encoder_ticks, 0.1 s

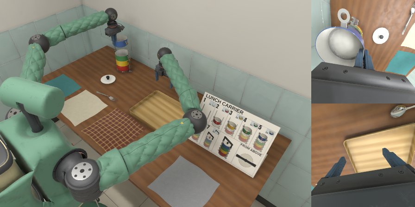R joints 90 18 -81 80 88 -99 61, 879 40 948, 0 0 -100, 0 -100 0, 110. L joints 111 52 -104 70 101 -96 -73, 908 544 1043, 0 0 -100, -100 0 0, 4. Torso joints 531. Base. Camera -102 -771 1931, 55 49 -68, 67 -75 -1
3077,2256,1124,2953,3052,927,2744,110,3305,2643,867,2843,3193,952,1214,4,531,0,0,2048

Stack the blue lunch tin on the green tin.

3077,2256,1124,2954,3053,926,2744,110,3288,2642,870,2840,3184,970,1209,0,531,0,0,2048
